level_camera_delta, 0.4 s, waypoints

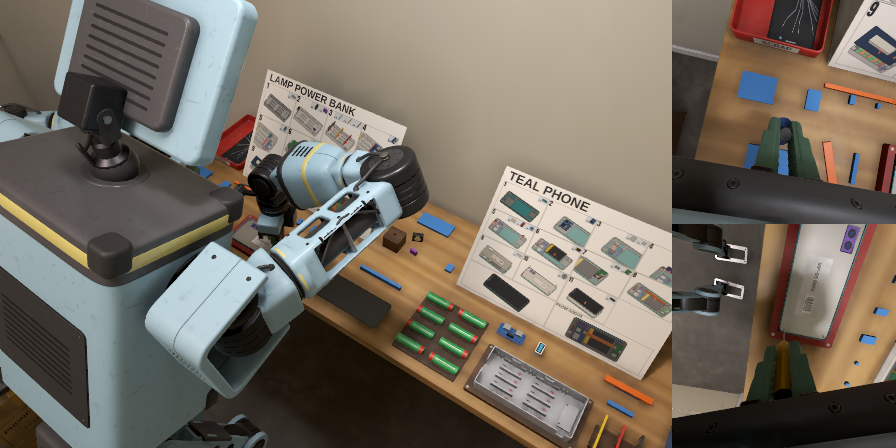R -143 980 821, -1 100 0, 19 0 98, 13. L -388 989 1085, 25 90 35, 81 0 -58, 10. Base. Camera 1075, -1 75 67, 100 1 0

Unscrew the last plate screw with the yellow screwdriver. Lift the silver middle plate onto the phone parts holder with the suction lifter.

R499500499499606500487 L500500500500500500490 B500500500
